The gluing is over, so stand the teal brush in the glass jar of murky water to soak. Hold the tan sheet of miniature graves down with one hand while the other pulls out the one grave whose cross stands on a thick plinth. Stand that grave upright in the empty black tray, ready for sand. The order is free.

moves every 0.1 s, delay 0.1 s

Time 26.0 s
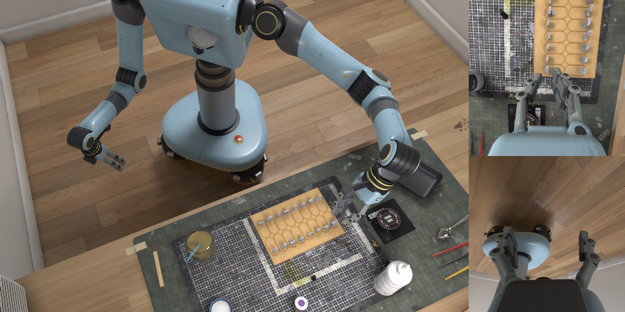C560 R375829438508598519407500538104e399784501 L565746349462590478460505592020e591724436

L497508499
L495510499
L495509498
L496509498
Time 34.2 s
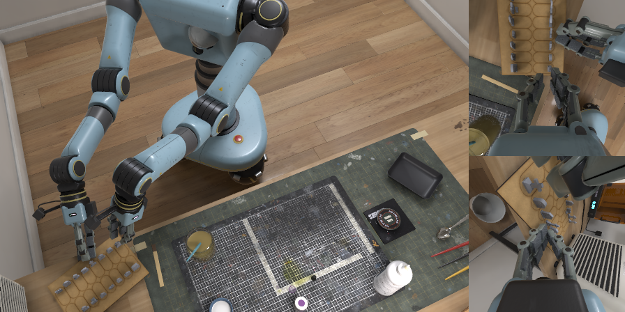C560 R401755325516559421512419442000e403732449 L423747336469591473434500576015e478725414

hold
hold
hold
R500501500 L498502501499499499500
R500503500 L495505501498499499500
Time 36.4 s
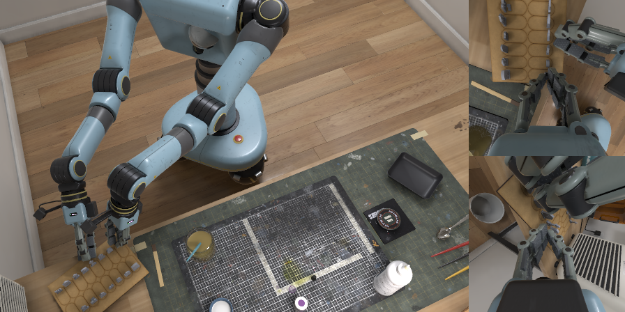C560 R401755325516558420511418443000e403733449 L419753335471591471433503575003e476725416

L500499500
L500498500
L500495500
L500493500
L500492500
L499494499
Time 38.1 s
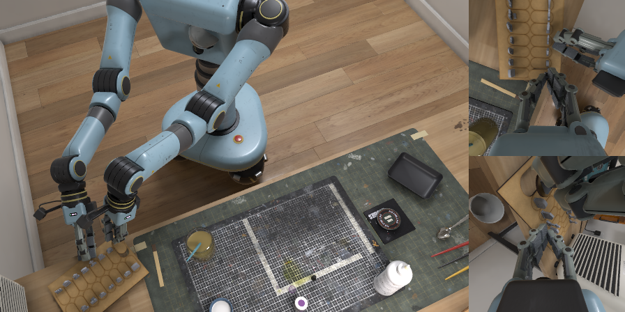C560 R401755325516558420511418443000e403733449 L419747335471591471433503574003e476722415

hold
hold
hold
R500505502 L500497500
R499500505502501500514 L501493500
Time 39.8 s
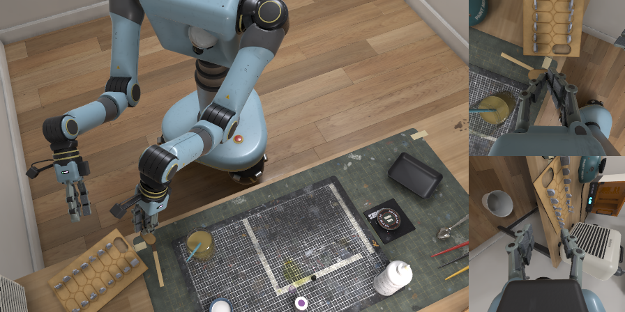C560 R395745349516559421511419442052e405753459 L439741339471591471433503574003e484734414

hold
hold
L500499501
hold
L500499501
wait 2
R500498501 L500498501
R500495501e500495501 L500494501e500495501
R500489501e500489501 L500489501499500500500e501489502
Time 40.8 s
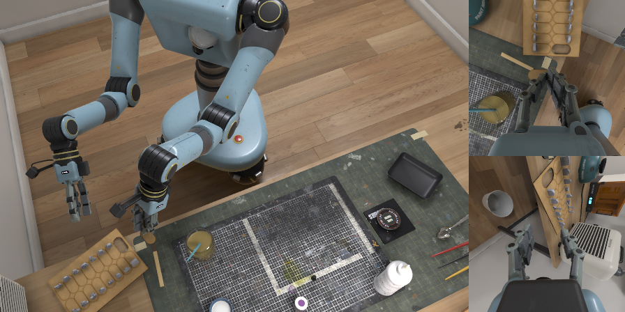C560 R395744349516559421511419442052e405752459 L439740339471591471433503574003e484733414

R500484501e500484502 L501484501e501483502
R500481501e500480503 L501482501e502479503
R500478500e500476503 L500478500e502474503
R500474501499500501500e500474502 L500474501e502471502
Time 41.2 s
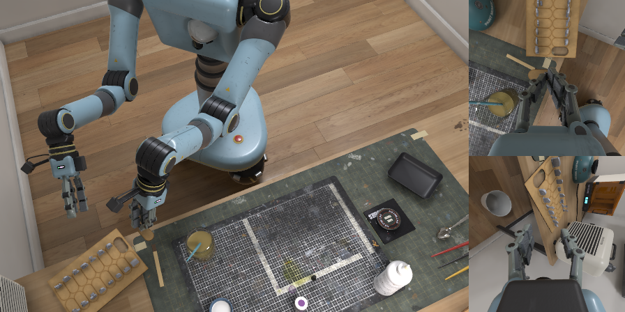C560 R395735349516559421511419442052e405743460 L439731339471591470433503574003e484724415

R500474501e500474502 L500474501e502472502
R500476501e500475502 L501476500e502473503
R500479500e499475502 L501478500e502475503
R500482500e500477503 L500480501e502477503
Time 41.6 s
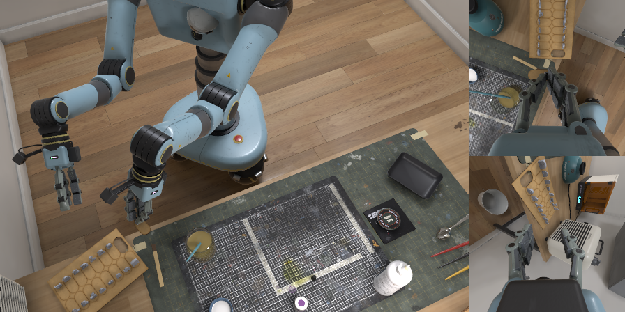C560 R395725349515558420512419443052e405732461 L439721339471591470433503574003e485712416

R500481501e500477503 L500481501e502477503
R501479501e500476503 L500479500e502476503
R501479501e500476502 L501479500e502476503
R500481501e500477503 L501481501e502477503
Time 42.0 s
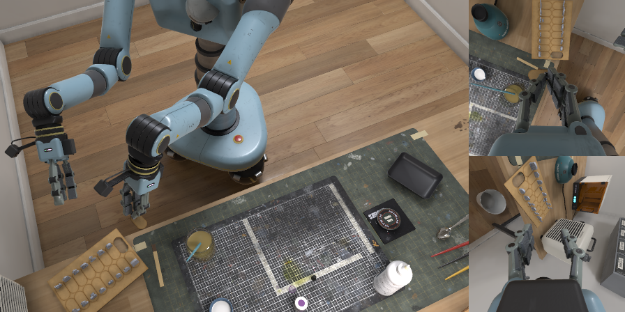C560 R395716349515558420512419443052e404722462 L439712339471591470433503574003e486701418

R500480500e499476502 L500480501e502476503
R500479500e500476502 L500479500e502476503
R500480501e500477502 L500480500e502476503
R500480501e500477502 L500480500e502476502
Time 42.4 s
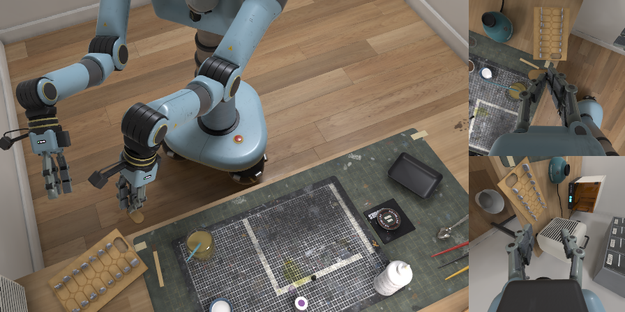C560 R395708349515558420512419443052e404712463 L439704339471591470433503574003e486690419

R500480501e500477502 L500480500e502477502
R500481501e500477502 L501480501e502477502
R500481500e500476502 L501480501e502477503
R500479500e500475502 L500480501e501475502
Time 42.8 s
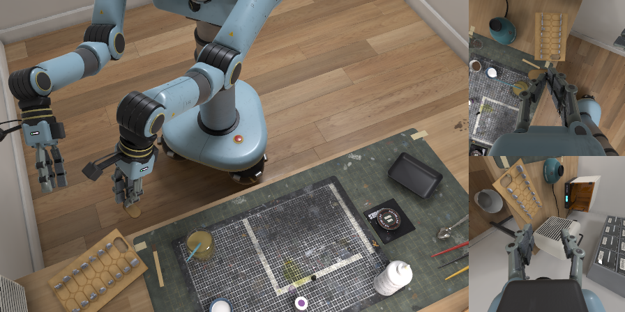C560 R395699349515558420512419443052e404701464 L439695339471591470433503574003e487679420

R500478501e500475501 L500478500e501474502
R500479501501500499500e500476501 L500479500e501475502
R500481501e500477501 L500481501e501477502
R500481500500500500500e500478502 L500481501e501477502
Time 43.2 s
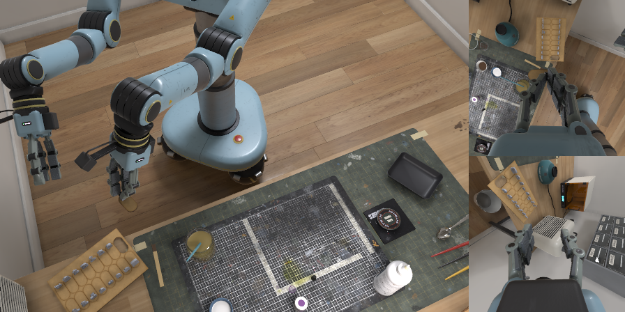C560 R395690349516559421511419442052e404691465 L439686339471591470433503574003e488668421

R500480501e501478502 L500479501e501476502
R500479501e500477502 L501479500e501475501
R500480501e500477501 L501480500e501475501
R500483500e500478502 L500482501e501477502
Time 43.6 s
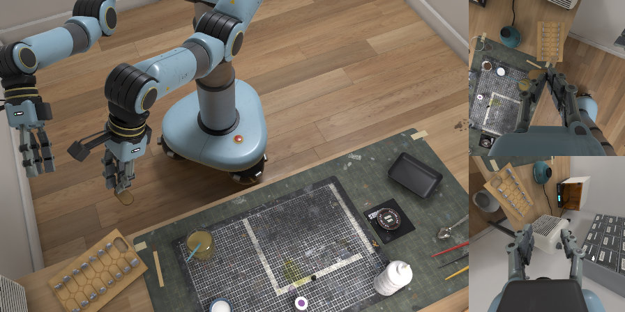C560 R395682349515559421512419442052e404681465 L439678339471591470433503574003e488657421

R500486500e501480502 L500486501e501481502
R500490501e500487501 L500491501500500500500e501487501
R500495501e500494500 L500496500
R500499500
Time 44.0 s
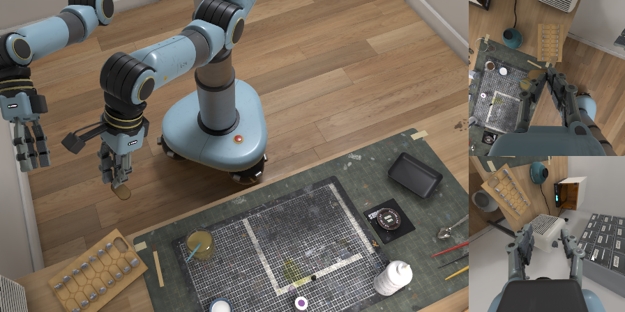C560 R395678349515559421512419442052e404675466 L439674339471591470433503574003e488652422

hold
hold
hold
L508503502502500501500
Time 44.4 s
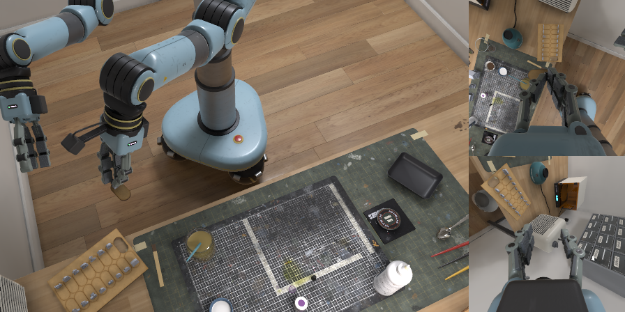C560 R395678349515559421512419442052e404675466 L439673339471591470433503574003e488651422

L517509502503501501500
L530517502505502503500
L542524503507502504500
L549528505508503504500
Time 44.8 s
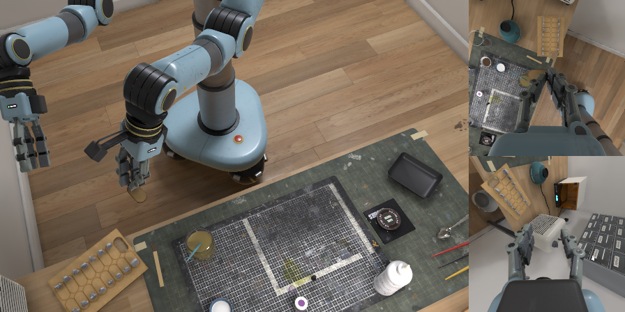C560 R395678349515559421512419442052e404675466 L451681340467592477435496576003e497661420

L551530507508502504500
L552530508507501504500
L552529509506501504500
L553528511505501504500
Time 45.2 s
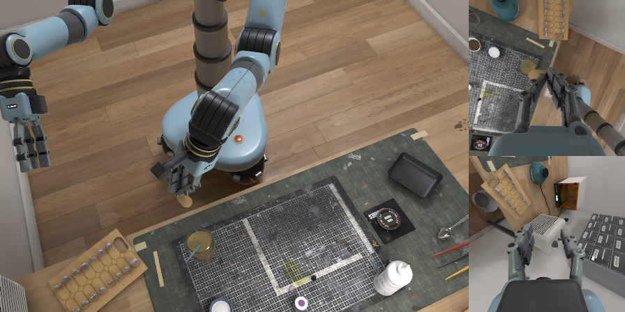C560 R395678349515559421512419442052e404675466 L473694343461591487437484576003e515673421

L553527512505500504500
L553526512504500503500
L553525512503499503500
L553524514503499503500
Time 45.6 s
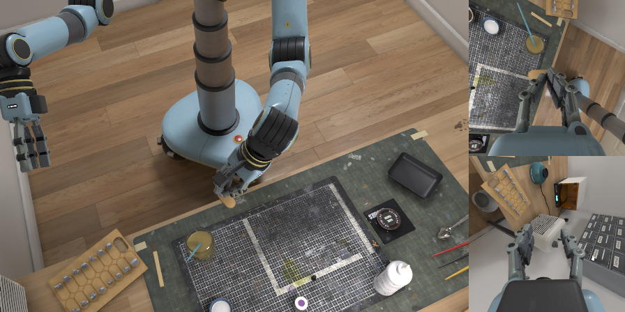C560 R395678349516559421512419442052e404674466 L497706348456590492438477575003e536683426

L553523515502499503500
L553522515501499502500
L554522515501498502500
L555521516
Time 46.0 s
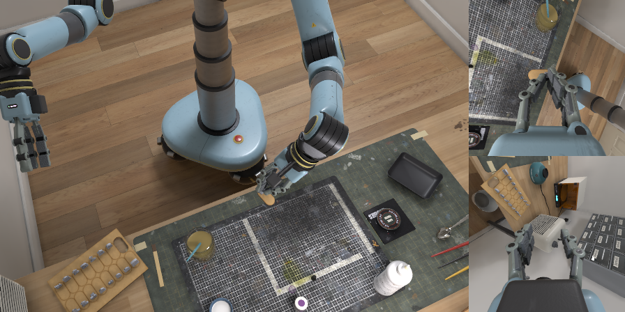C560 R395678349516559421512419442052e404674466 L517715354453588493438473574003e552687432

L555520516500498500500
L555518516499498500500
L555517517498498500500
L556516517498498499500
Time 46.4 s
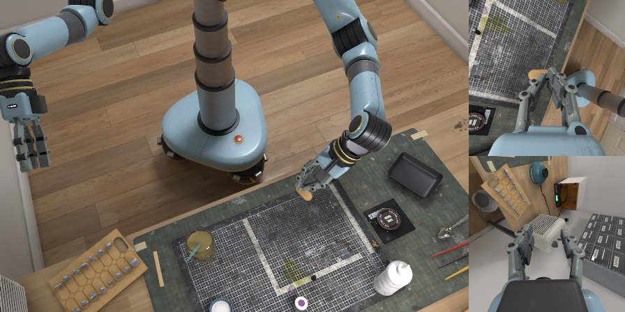C560 R395678349516559421512419442052e404674466 L544724362453588490436473572003e578683446

L556516517498498499500
L556515516498498498500
L556514516497499497500
L557513516496499497500
